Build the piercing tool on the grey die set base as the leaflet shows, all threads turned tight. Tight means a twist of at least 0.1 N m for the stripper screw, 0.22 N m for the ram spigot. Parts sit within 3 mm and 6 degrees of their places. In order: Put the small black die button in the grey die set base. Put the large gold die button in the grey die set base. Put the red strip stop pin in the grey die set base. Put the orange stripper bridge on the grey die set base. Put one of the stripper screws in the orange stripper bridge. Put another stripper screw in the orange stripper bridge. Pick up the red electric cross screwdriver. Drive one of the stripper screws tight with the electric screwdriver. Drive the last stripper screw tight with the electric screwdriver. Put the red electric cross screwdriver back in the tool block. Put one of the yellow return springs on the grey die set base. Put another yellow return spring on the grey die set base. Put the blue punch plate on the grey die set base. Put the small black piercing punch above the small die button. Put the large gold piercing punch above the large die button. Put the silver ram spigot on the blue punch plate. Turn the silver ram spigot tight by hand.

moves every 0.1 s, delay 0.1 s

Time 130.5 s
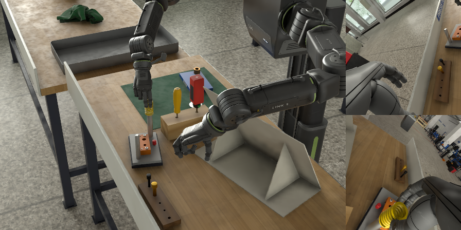C535 R481734609504600497502497400026t513519605i520558606m506557606r491534551l482534546e500662699 L517703496500600500596500472056t512495605i520426606m505426606r492466556l482467550e609650510

R501504501
R501503502
hold
hold
hold
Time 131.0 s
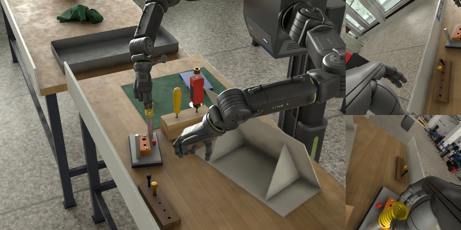C535 R481735609504600497502497400026t513519605i520558606m506557606r491534551l482534546e500663699 L518703496500600500596500472056t512495605i520426606m505426606r492466556l482467550e609650510

hold
hold
hold
hold
R502498502
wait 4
R501509501t501506499i499496499
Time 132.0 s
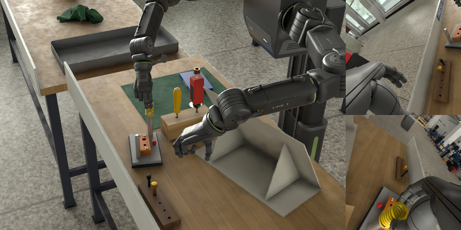C535 R482735610504600497502497400026t513519605i520558606m506557606r491534551l482534546e500663699 L518703496500600500596500472056t512495605i520426606m505426606r492466556l482467550e609650510

R501519501
R501527501
R501529501e502518491
R501528501e502517491
R501527502e502516491
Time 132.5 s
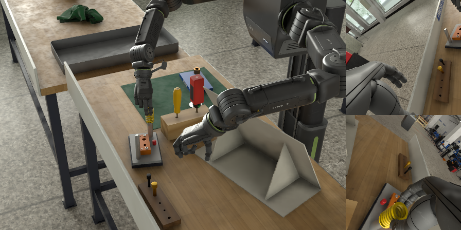C535 R482743609504600497502497400026t513519605i520558606m506557606r491534551l482534546e501668697 L517703496500600500596500472056t512495605i520426606m505426606r492466556l482467550e609650510

R501525502
R501524502
R501522501
R501521501
R501519501
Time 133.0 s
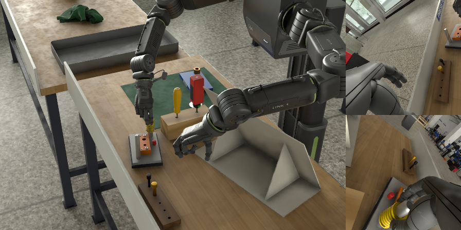C535 R482754609504600497502497400026t513519605i520558606m506557606r491534551l482534546e502674695 L518703496500600500596500472056t512495605i520426606m505426606r492466556l482467550e609650510

R502518502t501504499i500497499m500498499
R501512502t500501500i500499500m500499500
Rt500499500i500501500m500501500
Rt500499500i500502500m500502500
Rt500498500i500502500m500502500
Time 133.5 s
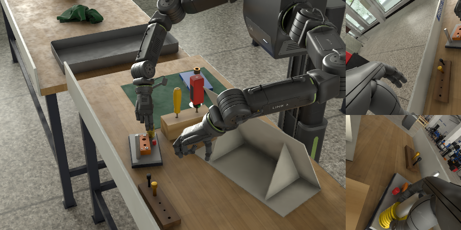C535 R482759610504600497502497400028t513518605i520559606m506558606r491534551l482534546e503679693 L518703496500600500596500472056t512495605i520426606m505426606r492466556l482467550e609650510

R501499501t500498500i500503500m500503500
Rt500495500i500506500m500506500r500500501l500500501
Rt500497500i500504500m500505500r500500502
Rt500499500m500503500l500500501
Rr500500502l500500501
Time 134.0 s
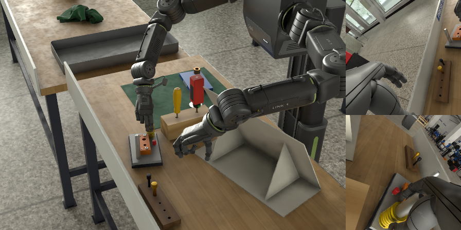C535 R482759610504600497502497400038t513514605i520565606m506564606r491534552l481534547e503679693 L518703496500600500596500472056t512495605i520426606m505426606r492466556l482467550e609650510

R501498501l500500501
R501490501r500500502l500500501
R501479501t500499500i500501500m500502500l500500501
R501464501t500497500i500503500m500503500
R501452502r500500501l501500501e492467510
R501443507e492461514
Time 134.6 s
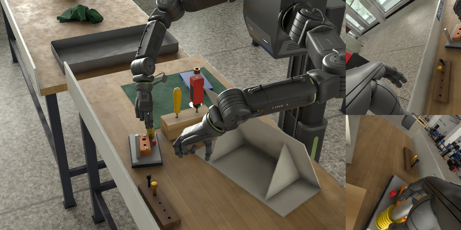C535 R482754609504600497502497400040t513513605i520566606m506566606r491534555l481534548e502676695 L517703496500600500596500472056t512495605i520426606m505426606r492466556l482467550e609650510

R500441515500499500500
R499455532500497500500l500499501
R498474551500496500500
R497492565500495500500e515499552
R496503571500494501500e520504554
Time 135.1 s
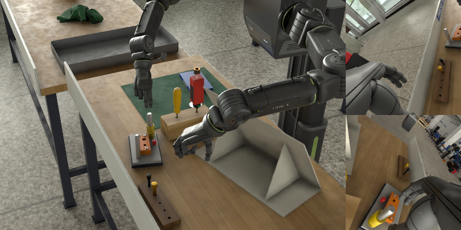C535 R481735617503600497504497400044t513511605i520567606m506568606r491534555l482533550e501663705 L518703496500600500596500472056t512495605i520426606m505426606r492466556l482467550e609650510

R496510573500494501500e522506550
R496513572500494501500e523508545
R496515572500494500500e525509542
R496516571500494501500e525507538
R496518571500494501500
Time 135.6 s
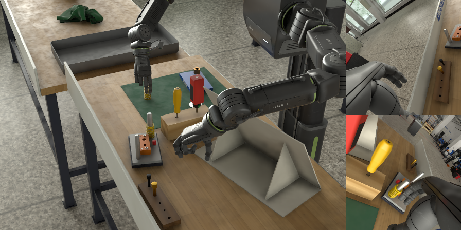C535 R479738644502600497512497401044t513511605i520567606m506568606r491534555l482533550e510665726 L518703496500600500596500472056t512495605i520426606m505426606r492466556l482467550e609650510

R496520570500494501500
R496522569500495501500
R496523565500495501500
R497526556500496501500
R498528545500496501500
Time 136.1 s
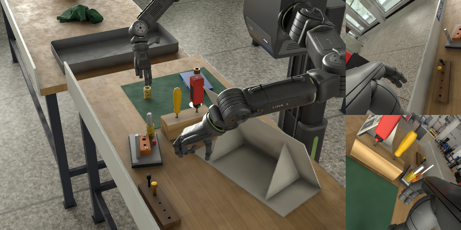C535 R477746672501600496519496402044t513511605i520567606m506567606r491534555l482533550e519669737 L518703496500600500596500472056t512495605i520426606m505426606r492466556l482467550e609650510

R499527530
R500524517e497509494
R501516508
R501509503501500500500
hold
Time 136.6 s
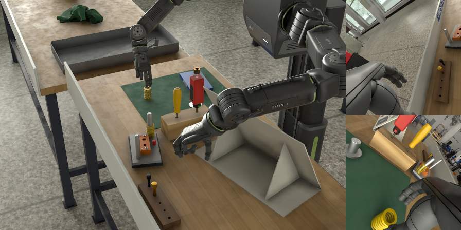C535 R476756684501600496523496403044t513511605i520567606m506568606r491534555l482533550e521672738 L517703496500600500596500472056t512495605i520426606m505426606r492466556l482467550e609650510

L502499501
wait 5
R501499500
hold
hold
R501505500
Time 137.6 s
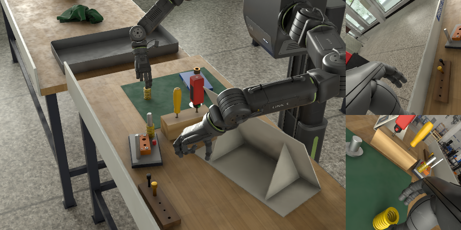C535 R476757684501600497522497403044t513511605i520567606m506568606r491534555l482533550e521672738 L518703496500600500596500472056t512495605i520426606m505426606r492466556l482467550e609650510

R500511500
R500516500
R500516500
R501514500
R501512500
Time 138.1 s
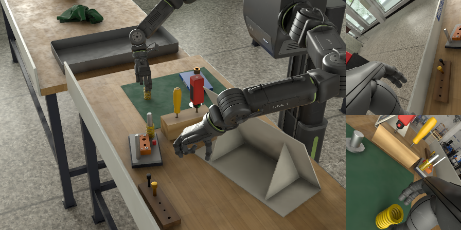C535 R476762683501600497523497403044t513511605i520567606m506568606r492534555l482533550e520675736 L518703496500600500596500472056t512495605i520426606m505426606r492466556l482467550e609650510

R501508501
R501505501
hold
Rt500503500i500496500m500496500
Rt500505500i500494500m500494500
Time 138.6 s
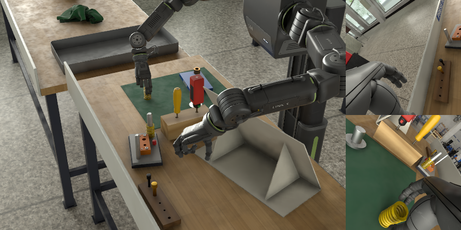C535 R476765684501600497522497403044t513511605i520567606m506567606r491534555l482533550e520677734 L518703496500600500596500472056t512495605i520426606m505426606r492466556l482467550e609650510

Rt500505500i500494500
Rt500505500i500493500m500494500
Rt500505500i500493500m500494500
Rt500505500i500493500m500494500
Rt500503499i499498499m500494499
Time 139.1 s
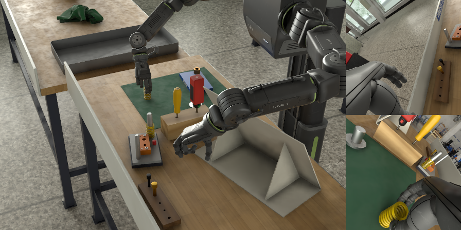C535 R476765683501600497522497403028t513518605i521558606m506558606r491534555l482533550e520677734 L518703496500600500596500472056t512495605i520426606m505426606r492466556l482467550e609650510

Rt500503499i499496499m500498499
Rt500507499i499495499m500498499r500500499l501500499
Rt500508499r500500498l501500498
R501498500
R501491500t501506499r500500498l500500498
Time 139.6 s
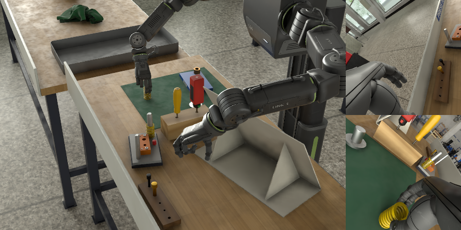C535 R476765684501600497522497403026t512518605i520557606m506557606r492534554l482533548e520677734 L518703496500600500596500472056t512495605i520426606m505426606r492466556l482467550e609650510

R501482499
R501471493500502500500r500500498
R500463485500505500500
R500461469500510500500
R499463454500514500500e492481498
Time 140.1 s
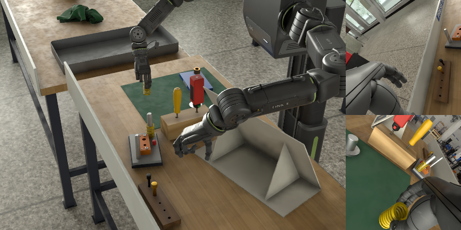C535 R476756681501600497520497402026t513518605i520557606m506556606r492534552l482533547e520673737 L518703496500600500596500472056t512495605i520426606m505426606r492466556l482467550e609650510

R499467442499518500500e486483490
R499470436499519500500
R499472434499520500500
R500473433499520500500
R500474433499521500500e473476466
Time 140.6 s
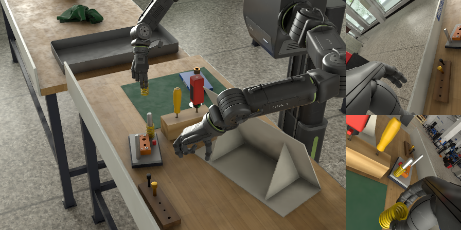C535 R475744658500600498496498400026t513518605i520557606m506556606r492534552l482533547e516666734 L518703496501600500596500472056t512495605i520426606m505426606r492466556l482467550e609650510

R500475432499521500500
R500476432499521500500
R500477431499521500500
R500479431499521500500
R499480431499522500500
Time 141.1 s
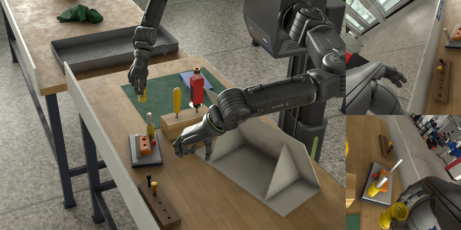C535 R474735631499600498469498405026t513518605i520557606m506556606r492534552l482533547e505657718 L518703496501600500596500472056t512495605i520426606m505426606r492466556l482467550e609650510

R499482431499522501500
R498483431499523501500
R498484431499523501500e491509435
R498486431499523500500
R499488432499522500500
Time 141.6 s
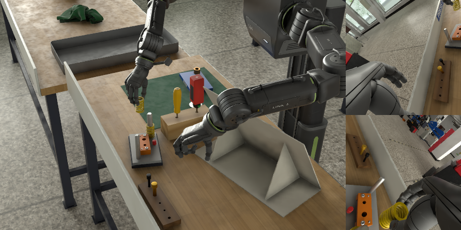C535 R474729603498600498443497418026t513518605i520557606m506556606r492534552l482533547e499659696 L518703496500600500596500472056t512495605i520426606m505426606r492466556l482467550e609650510

R499491434499521501500
R500500443499518501500
R500509456500515501500
R500516472500510500500e511514459
R500520487e509514476
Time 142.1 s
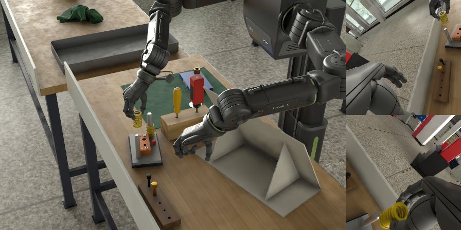C535 R473728579497600498424497435026t513518605i520557606m506556606r492534552l482533547e501663670 L518703496500600500596500472056t512495605i520426606m505426606r492466556l482467550e610651510

R500515496e506510488
Re503506494
hold
R501501502
hold
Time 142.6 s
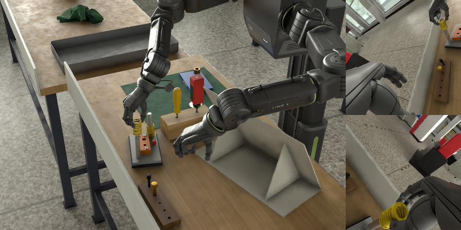C535 R473733577498600498422497437026t513518605i520557606m506556606r492534552l482533547e503666665 L518703496500600500596500472056t512495605i520426606m505426606r492466556l482467550e610650510

hold
hold
hold
R501499503
hold
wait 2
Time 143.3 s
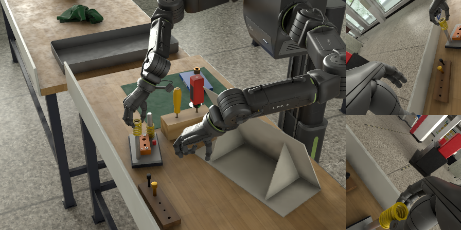C535 R473733577498600498422497437026t513518605i520557606m506556606r492534552l482533547e503666665 L518703496500600500596500472056t512495605i520426606m505426606r492466556l482467550e610650510

R500500502499500499500
R499501502498500497500
R499502501
R499503501498500498500
R501504501
R501504502
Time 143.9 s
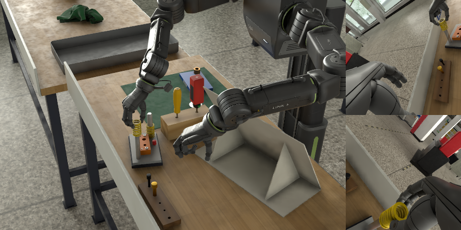C535 R472734577500600497422498437026t513518605i520557606m506556606r492534552l482533547e503667665 L518703496500600500596500472056t512495605i520426606m505426606r492466556l482467550e610650510

R501504502
R501505502
R501512502
R501520502
R501526501
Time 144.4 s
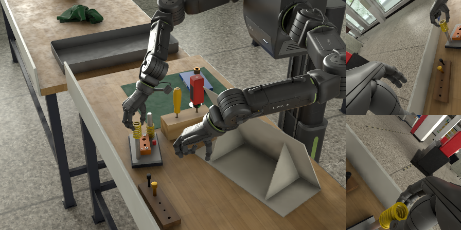C535 R472736577500600496422498437026t513518605i520557606m506556606r492534552l482533547e503669665 L518703496500600500596500472056t512495605i520426606m505426606r492466556l482467550e610650510

R501527501
R501526501
R501524502e507513491
R501522502
R502519502
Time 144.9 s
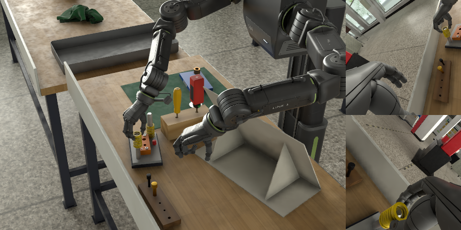C535 R472747577501600496422498437026t513518605i520557606m506556606r492534552l482533547e506675663 L518703496500600500596500472056t512495605i520426606m505426606r492466556l482467550e610650510

R501513502
hold
hold
hold
hold
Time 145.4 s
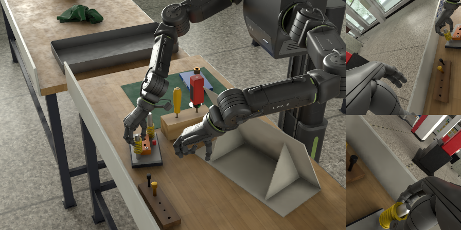C535 R472752577500600496422498437026t513518605i520557606m506556606r492534552l482533547e507678661 L518703496500600500596500472056t512495605i520426606m505426606r492466556l482467550e609650510

R501501500
R501502498
R501504498
R501505499
R501506500
R501506501
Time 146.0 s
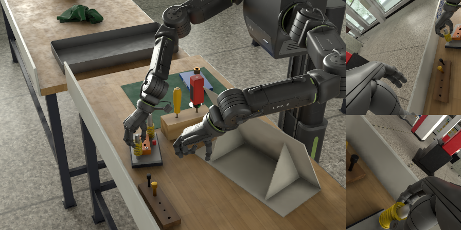C535 R472753576500600496422498437026t513518605i520557606m506556606r492534552l482533547e508679660 L518703496500600500596500472056t512495605i520426606m505426606r492466556l482467550e609650510

R501506502
R501506502
hold
hold
R501500501
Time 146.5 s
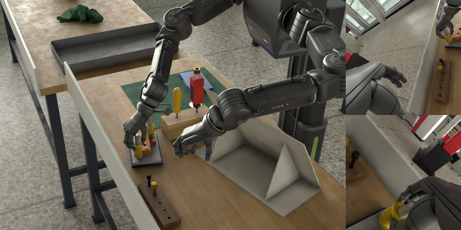C535 R472756576500600496422498437026t513518605i520557606m506556606r492534552l482533547e509681659 L518703496500600500596500472056t512495605i520426606m505426606r492466556l482467550e609650510

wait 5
R502499501
hold
hold
hold
R501502502
R501505503
R502507503
